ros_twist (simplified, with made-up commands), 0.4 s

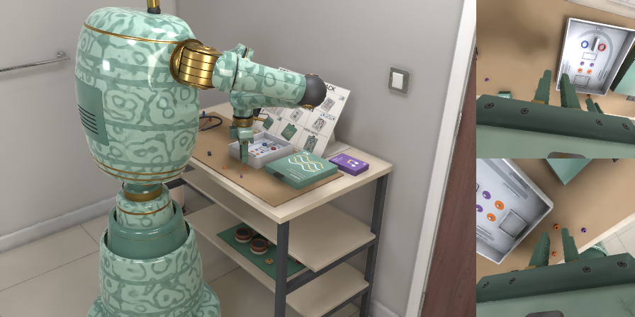R 333 -106 55, 1 -1 -100, -48 -88 1, 21. L 444 38 142, 3 0 -100, -2 -100 0, 17. Base. Camera -641 -1324 844, 55 70 -45, 79 -62 -1

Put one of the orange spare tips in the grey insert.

right_twist: {linear: {x: -0.001, y: 0.001, z: -0.023}, angular: {x: 0.00, y: 0.00, z: 0.00}}
right_gripper: {position: 0.021}
left_twist: {linear: {x: -0.131, y: 0.234, z: 0.016}, angular: {x: 0.01, y: -0.01, z: -0.22}}
left_gripper: {position: 0.017}
cmd_vel: {linear: {x: 0.000, y: 0.000}, angular: {z: 0.000}}
